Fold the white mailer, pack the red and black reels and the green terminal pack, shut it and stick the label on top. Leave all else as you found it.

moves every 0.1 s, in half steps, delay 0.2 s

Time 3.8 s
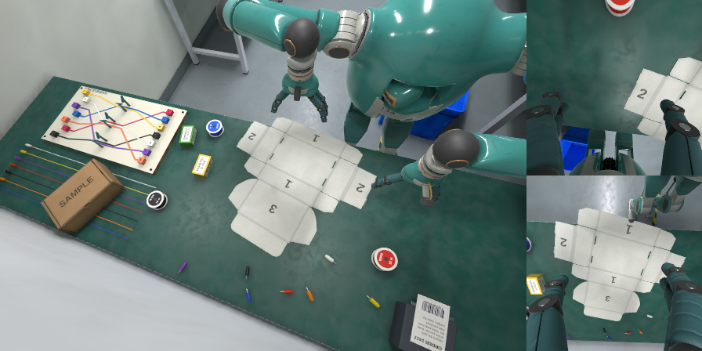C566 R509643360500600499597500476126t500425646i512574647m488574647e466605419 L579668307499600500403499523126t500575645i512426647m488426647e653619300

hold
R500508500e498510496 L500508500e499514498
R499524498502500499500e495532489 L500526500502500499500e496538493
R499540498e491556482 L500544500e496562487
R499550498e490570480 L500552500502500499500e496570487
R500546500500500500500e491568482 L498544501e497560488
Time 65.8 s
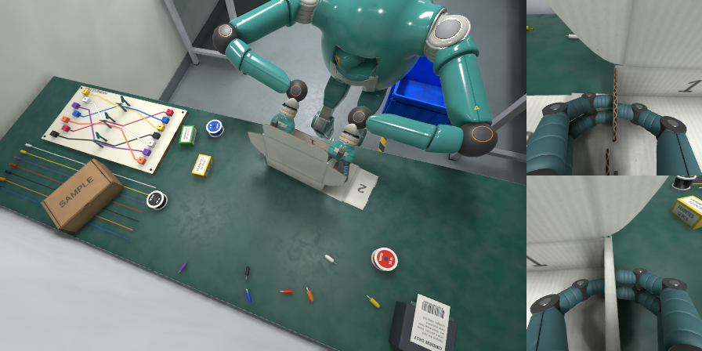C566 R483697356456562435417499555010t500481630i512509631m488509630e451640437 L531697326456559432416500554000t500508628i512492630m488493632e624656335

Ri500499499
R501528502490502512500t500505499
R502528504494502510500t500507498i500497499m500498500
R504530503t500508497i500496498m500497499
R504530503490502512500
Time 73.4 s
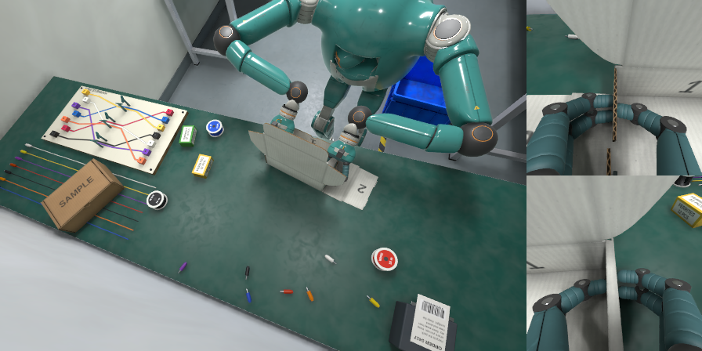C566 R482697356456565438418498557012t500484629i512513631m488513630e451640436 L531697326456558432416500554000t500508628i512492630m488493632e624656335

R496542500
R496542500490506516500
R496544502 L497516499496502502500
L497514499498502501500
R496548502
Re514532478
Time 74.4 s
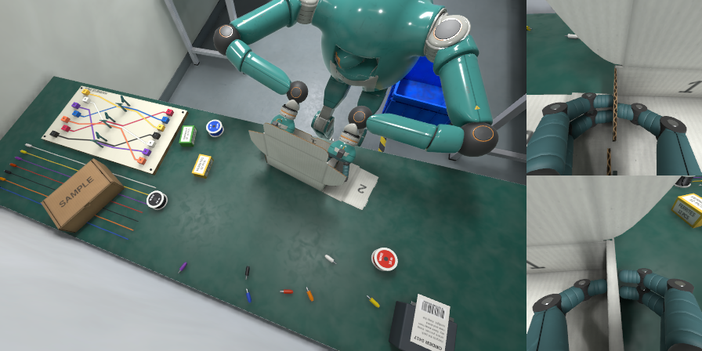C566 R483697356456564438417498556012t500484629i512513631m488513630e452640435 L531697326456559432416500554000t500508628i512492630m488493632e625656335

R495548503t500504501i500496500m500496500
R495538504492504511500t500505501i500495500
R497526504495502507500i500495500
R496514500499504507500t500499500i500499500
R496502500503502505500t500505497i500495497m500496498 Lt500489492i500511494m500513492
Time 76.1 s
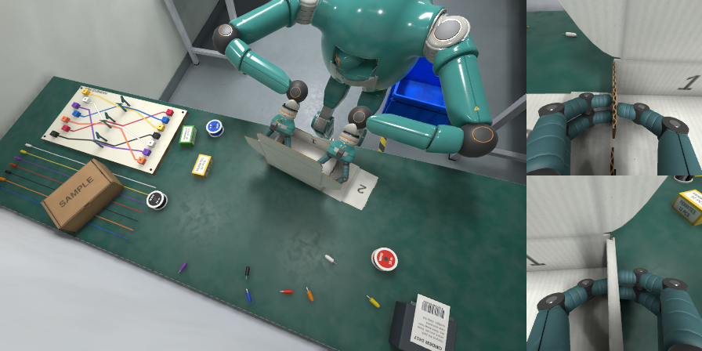C566 R483697356457568441418497557004t500488629i512509630m488509630e452638435 L531698327456560433417500555002t500509630i512490631m488491631e625656335

Lt500495496i500505497m500505497
Lt500488491i500510494m500510493
Lt500484488i500513492m500513491
hold
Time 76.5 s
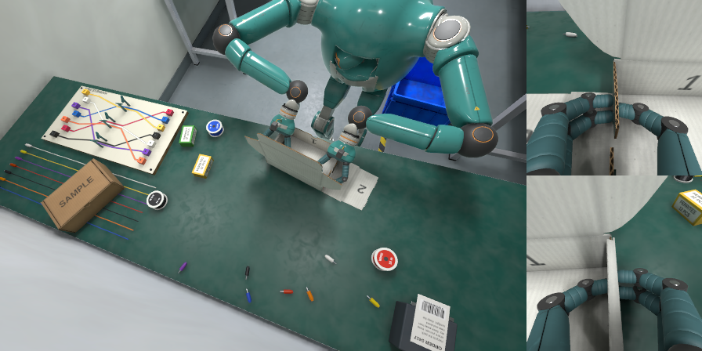C566 R483697356457568441418497557004t500488629i512509630m488509630e452638435 L531698326456560433417500555000t500508629i512492630m488493630e625656335

L500510500t500485489i500514492m500514491
hold
Rt500514490i500488493m500489493 Lt500487491i500512493m500513492e497518499
R497502499t500512493i500491495m500491495 L500514504496500500500t500490493i500510495m500510494
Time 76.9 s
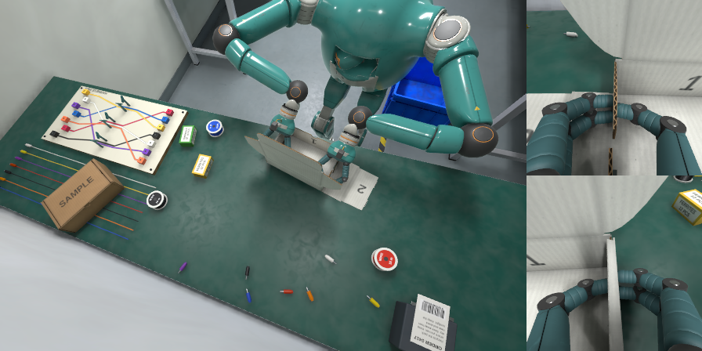C566 R483697356457568441418497557004t500488629i512509630m488509630e452638435 L531698326456560433416500555000t500508629i512492630m488493631e625655335

R498502501497502504500t500510494i500492496m500493496 L501518506497500499500t500492495i500508496m500509495
R497504499492502506500t500508496i500493497m500494497 L502520508t500493495i500507496m500508496
R499508498488502508500t500507496i500494497m500495497 L504522507498500501500t500494496i500506497m500507497
R499512498488500508500i500495497m500496498 Lm500506496
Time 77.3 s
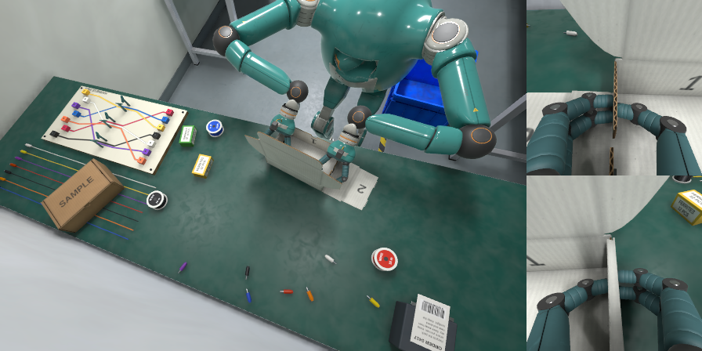C566 R483697357455566440418497557004t500488629i512509631m488509630e451640435 L531698327457561433416500554000t500508629i512492630m488493631e624656335

R499516498488500508500t500506497 Lt500495496i500505497m500506496
R499522498 Lt500495497i500505498
R497526499 Lm500505497
R497528499489500510500i500495497 Lt500495497
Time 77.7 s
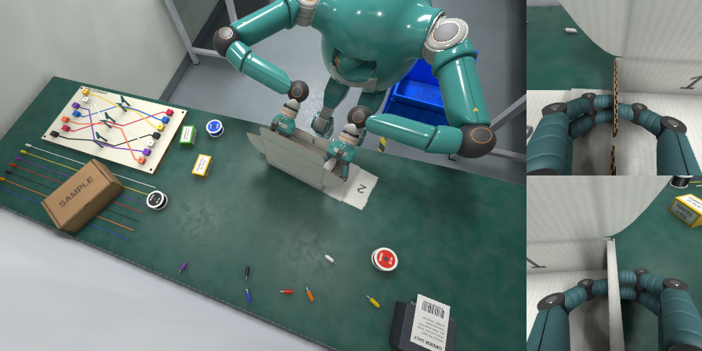C566 R483697357455564438418498558005t500488629i512510631m488510630e451641435 L531699327457562435416500554000t500508629i512492630m488493631e624656335

R497530499t500505497m500496498 Li500504498
hold
hold
R498530501t500503498i500497498m500497499
R497532504t500501500i500499500m500499500
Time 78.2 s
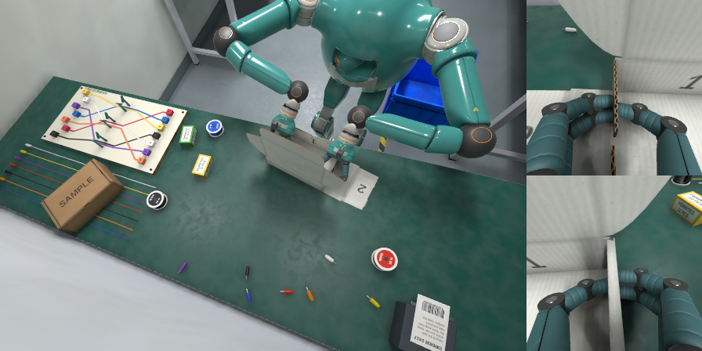C566 R483697357456565438418499557006t500488630i512510631m488510630e451641435 L531699327457563435416500554000t500508629i512492630m488493631e624656335

R497534504t500499500i500501500m500501500
Rt500497500i500502500m500502500
R497536504t500497500i500503500m500503500
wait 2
Ri500502500
Ri500501499 L498502496500500500500
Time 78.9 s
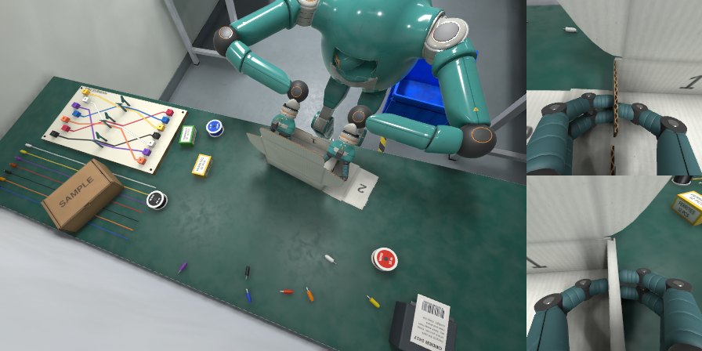C566 R483697357456565438418499557011t500485630i512513631m488513630e451641436 L531699328457562435416500554000t500508629i512492630m488493631e624656335

hold
hold
hold
L499502498500500500500
